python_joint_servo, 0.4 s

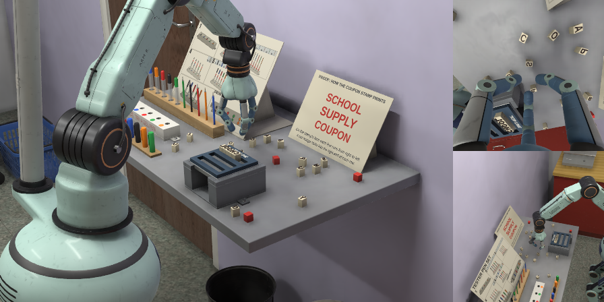R joints -23 32 93 -4 49 75, 485 205 99, 0 0 -100, 63 -77 0, 28, tips 0 -22 147, 19 11 147, -19 11 146. Torso joints 290. Base. Camera -531 -1244 868, 50 75 -43, 82 -57 -4
arm.servo_j([-0.394, 0.550, 1.628, -0.062, 0.854, 1.316])
arm.gripper.move(0.028)
arm.move_thumb(0.000, -0.022, 0.147)
arm.move_index(0.019, 0.011, 0.147)
arm.move_middle(-0.019, 0.011, 0.146)
torso.move(0.290)
base.move(0.000, 0.000, 0.000)

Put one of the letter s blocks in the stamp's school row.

arm.servo_j([-0.391, 0.627, 1.636, -0.067, 0.769, 1.374])
arm.move_thumb(0.000, -0.021, 0.147)
